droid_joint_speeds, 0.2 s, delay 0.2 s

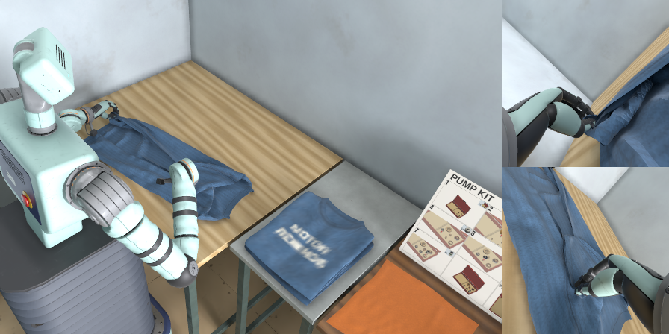R joints 21 29 -32 124 55 -96 44, 395 -88 46, 0 0 -100, 79 61 0, 0, tips 13 36 106, 19 42 106, 6 42 107. L joints -17 26 12 114 14 -21 27, 424 435 46, 63 12 -76, -75 -14 -65, 0, tips 15 -36 103, 19 -49 105, 4 -45 105. Torso joints 259. Base. Camera -218 -955 1174, 52 50 -69, 73 -69 5

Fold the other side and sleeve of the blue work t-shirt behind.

[0.00, 0.00, 0.00, 0.00, 0.00, 0.00, 0.00, 1.00, 0.000, 0.000, 0.000, 0.000, 0.000, 0.000, 0.000, 0.000, 0.000, 0.00, -0.01, 0.00, 0.00, -0.01, 0.01, -0.01, 1.00, 0.000, 0.000, 0.000, 0.000, 0.000, 0.000, 0.000, 0.000, 0.000, 0.000, 0.000, 0.000, 0.00]
